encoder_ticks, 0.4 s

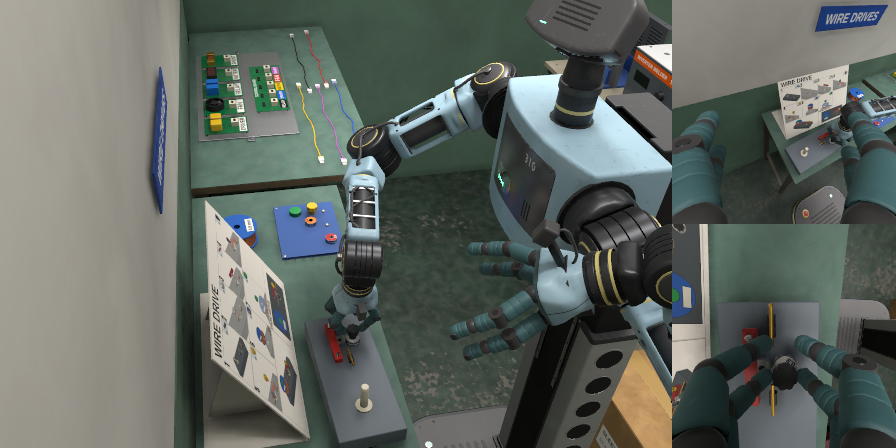R joints 59 14 -86 93 55 -101 -106, 395 -39 89, 2 -25 -97, -100 -7 0, 19, tips 19 -18 131, 19 17 131, -19 19 132, -19 -19 132. L joints -23 57 84 138 -67 90 -83, 328 332 510, 74 -44 -51, -45 -89 10, 112, tips 19 66 131, 19 -66 131, -19 -66 131, -19 66 131. Torso joints 785. Base. Camera 596 837 1056, -15 -77 -62, -98 18 1
2716,2213,1064,3103,2679,902,843,19,19,-18,131,19,17,131,-19,19,132,-19,-19,132,1790,2699,3001,3624,1289,3070,1107,112,19,66,131,19,-66,131,-19,-66,131,-19,66,131,785,0,0,2048

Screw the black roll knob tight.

2622,2202,1206,3046,2714,855,1380,18,19,-17,131,19,17,131,-19,13,130,-19,-15,131,1790,2696,3000,3624,1288,3069,1105,112,19,66,131,19,-66,131,-19,-66,131,-19,66,131,786,0,0,2048
